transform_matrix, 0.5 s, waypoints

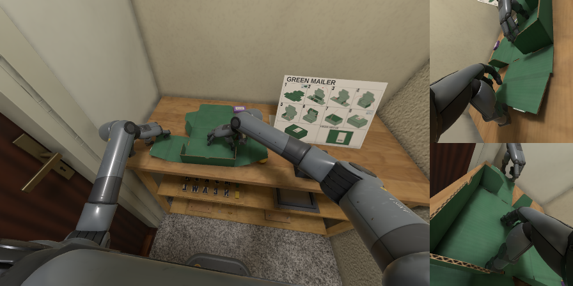R 612 51 16, 3 2 -100, 19 98 3, 96, tips 17 -12 121, 29 106 123, 6 106 124, -18 107 121. L 585 345 42, 34 7 -94, -67 72 -19, 29, tips 17 -15 108, 27 -77 109, 6 -44 74, -13 -40 66. Base. Head 8 50. Camera 123 12 616, 64 9 -77, 14 -99 0
right matrix: -0.981 0.191 0.027 0.612 0.192 0.981 0.025 0.051 -0.022 0.029 -0.999 0.016; gripper: 0.096; thumb: 0.017 -0.012 0.121; index: 0.029 0.106 0.123; middle: 0.006 0.106 0.124; ring: -0.018 0.107 0.121
left matrix: -0.667 -0.666 0.335 0.585 -0.688 0.723 0.066 0.345 -0.286 -0.186 -0.940 0.042; gripper: 0.029; thumb: 0.017 -0.015 0.108; index: 0.027 -0.077 0.109; middle: 0.006 -0.044 0.074; ring: -0.013 -0.040 0.066
base: 0.000 0.000 0.000
head: 0.141 0.874

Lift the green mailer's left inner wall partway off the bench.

right matrix: -0.981 0.196 0.011 0.611 0.196 0.981 0.009 0.047 -0.009 0.011 -1.000 0.004; gripper: 0.086; thumb: 0.018 -0.008 0.122; index: 0.029 0.107 0.123; middle: 0.006 0.098 0.126
left matrix: -0.681 -0.656 0.325 0.592 -0.702 0.711 -0.036 0.295 -0.208 -0.253 -0.945 0.112; gripper: 0.027; thumb: 0.019 -0.016 0.107; index: 0.026 -0.077 0.109
base: 0.000 0.000 -0.001
head: 0.143 0.873
